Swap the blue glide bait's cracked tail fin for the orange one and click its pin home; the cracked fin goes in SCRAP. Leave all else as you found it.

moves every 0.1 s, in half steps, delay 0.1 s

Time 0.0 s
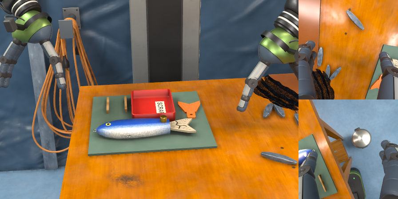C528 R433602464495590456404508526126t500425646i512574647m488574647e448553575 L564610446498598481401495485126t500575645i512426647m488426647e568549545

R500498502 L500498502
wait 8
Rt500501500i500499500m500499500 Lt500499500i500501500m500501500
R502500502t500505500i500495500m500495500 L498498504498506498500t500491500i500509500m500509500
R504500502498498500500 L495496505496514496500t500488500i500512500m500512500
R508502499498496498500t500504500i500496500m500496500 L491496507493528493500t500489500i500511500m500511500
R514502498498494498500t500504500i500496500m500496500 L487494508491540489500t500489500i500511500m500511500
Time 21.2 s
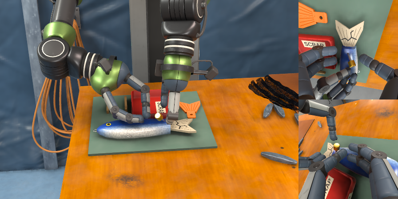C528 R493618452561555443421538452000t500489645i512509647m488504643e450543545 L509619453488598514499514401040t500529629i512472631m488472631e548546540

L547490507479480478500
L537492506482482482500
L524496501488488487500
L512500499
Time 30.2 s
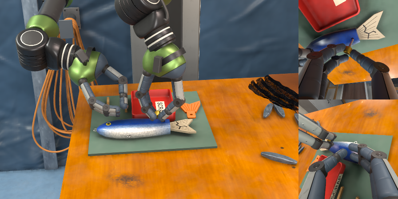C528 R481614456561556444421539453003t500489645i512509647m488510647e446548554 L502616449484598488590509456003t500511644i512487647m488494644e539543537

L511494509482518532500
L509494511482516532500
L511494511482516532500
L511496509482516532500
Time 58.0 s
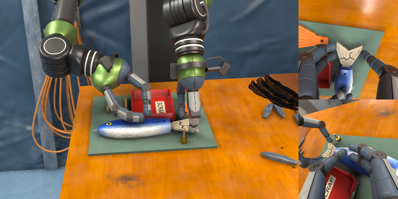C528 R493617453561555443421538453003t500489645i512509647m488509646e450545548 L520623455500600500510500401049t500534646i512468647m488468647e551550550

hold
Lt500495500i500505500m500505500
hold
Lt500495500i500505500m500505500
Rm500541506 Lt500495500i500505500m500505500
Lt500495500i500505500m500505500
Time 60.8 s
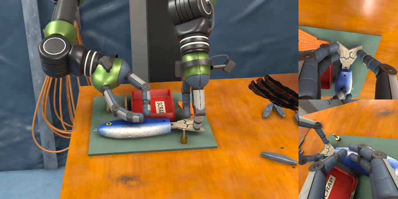C528 R493617453561555443421538453002t500489645i512509647m488508646e450545548 L523622455500600500510500401034t500526646i512474647m488476647e552550551

L504502500
Rm500540507 L508502499
R501520506 L514500500
R501516506m500541506 L520500500
R499504506 L522498501
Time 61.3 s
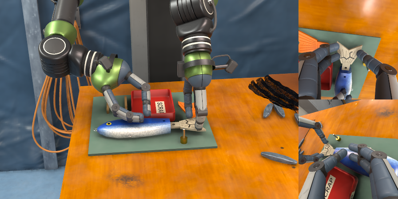C528 R493617453561555443421539453002t500489645i512509647m488508646e450545548 L524622455500600500510500400034t500526646i512474647m488476647e553550552

R493490505m500540506 L521494506
R480480502 L508482517500500502500
R470476502m500531504 L494474533
R466478500m500522502 L470468550499500506500
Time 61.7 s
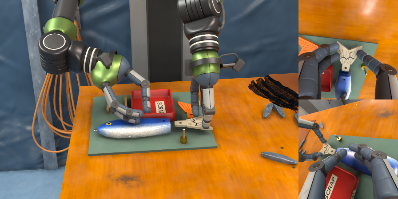C528 R493615453561556443421539453010t500489645i512509647m488524651e450547551 L527621456500600500510500401034t500526646i512474647m488476647e554551554

R472484503m500508500 L447468565499500506500
R482490502m500495499 L426476573
Rm500474496 L414486577500498500500
Rm500471495 L416496570502498496500
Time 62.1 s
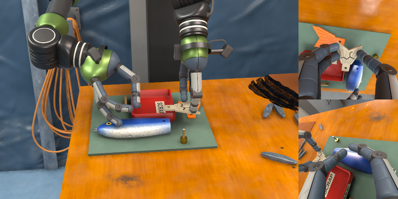C528 R487612453560556443420539454019t500489645i512509647m488541652e449548554 L519616466497600499510500401034t500526646i512474647m488476647e556553562

Rm500477495 L424500559501498494500
Rm500488497 L445502543
L465502526
L484502514
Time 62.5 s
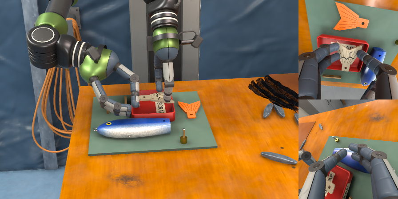C528 R487612453560556443420539454004t500489645i512509647m488512647e448547553 L506616477500600499511499401034t500526646i512474647m488476647e554553565

hold
hold
Rm500499500
hold
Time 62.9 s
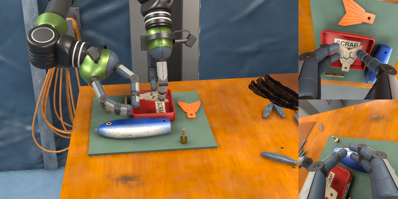C528 R487612453560556443420539454003t500489645i512509647m488510647e449547553 L504616478500600500511500401034t500526646i512474647m488476647e554553565

hold
hold
L500498504
hold
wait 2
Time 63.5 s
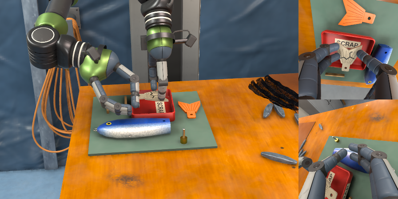C528 R487612453560556443420539454003t500489645i512509647m488510647e449547553 L504616478500600500511500401034t500526646i512474647m488476647e554553565

L502506504
L502514504500502500500
L502524504
L502532504
L502534504
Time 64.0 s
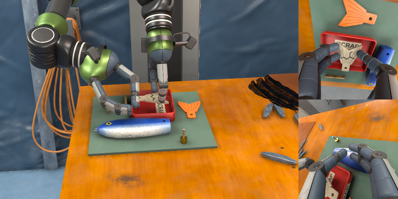C528 R487612453560556443420539454003t500489645i512509647m488510647e449547553 L504618479500600500510500401034t500526646i512474647m488476647e554553565

L502530504
L502522502
L500512502
L500506502
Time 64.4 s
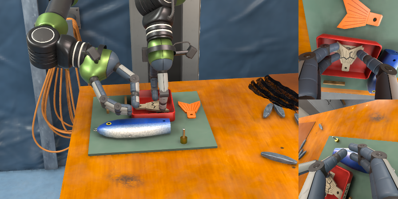C528 R487612453560556443420539454003t500489645i512509647m488510647e449547553 L505623479500600500510500401034t500526646i512474647m488476647e554553565

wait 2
Li500510497m500509497
Lt500497499i500502499m500500499
Lt500514501i500486501m500484501
Lt500527500i500475500m500473500
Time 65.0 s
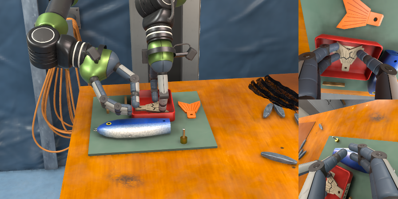C528 R487612453560556443420539454003t500489645i512509647m488510647e448547553 L504624479500600500510500401034t500526645i512473647m488475646e554553565

Lt500529500i500473500m500474500
Lt500524498i500484499
Lt500509499
Lt500509498i500491498m500494499
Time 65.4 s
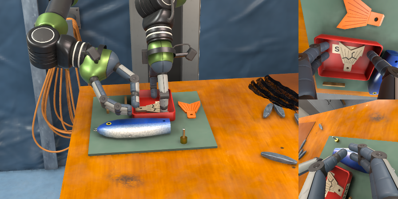C528 R487612453560556443420539454003t500489645i512509647m488510647e448547553 L504624479500600500510500401078t500549646i512454648m488453647e554553565

Lt500510498i500489498m500492499
Lt500511498i500488498m500491499
Lt500513499i500487499m500491499
Lt500514498i500487498m500490499
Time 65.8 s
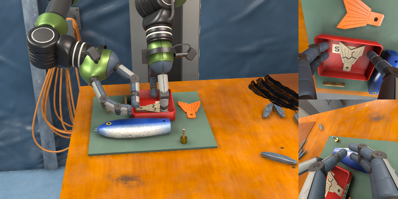C528 R487612453560556443420539454003t500489645i512509647m488510647e448547553 L504624479500600500510500401079t500548646i512453647m488451647e554553565

Lt500515498i500486498
Lt500517498i500485498m500489499
Lt500518497i500483497m500488498
Lt500519497i500482497m500487498
